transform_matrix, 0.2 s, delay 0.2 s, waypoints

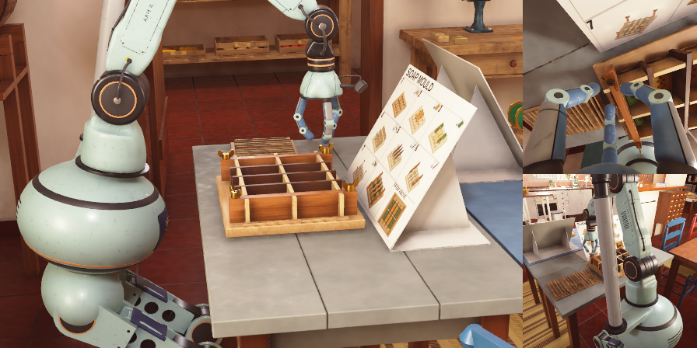R 404 -26 114, 0 1 -100, -78 -63 -1, 35, tips 0 -25 146, 22 13 146, -22 13 146. Base. Camera 97 -1826 622, 9 95 -31, 99 -10 -3
matrix: 0.626 -0.780 0.001 0.404 -0.780 -0.626 0.007 -0.026 -0.005 -0.005 -1.000 0.114; gripper: 0.035; thumb: 0.000 -0.025 0.146; index: 0.022 0.013 0.146; middle: -0.022 0.013 0.146
base: 0.000 0.000 0.000

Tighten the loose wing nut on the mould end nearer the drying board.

matrix: 0.617 -0.787 -0.001 0.402 -0.787 -0.617 0.007 -0.026 -0.006 -0.004 -1.000 0.143; gripper: 0.039; thumb: 0.000 -0.029 0.146; index: 0.025 0.015 0.146; middle: -0.026 0.015 0.146
base: 0.000 0.001 0.000
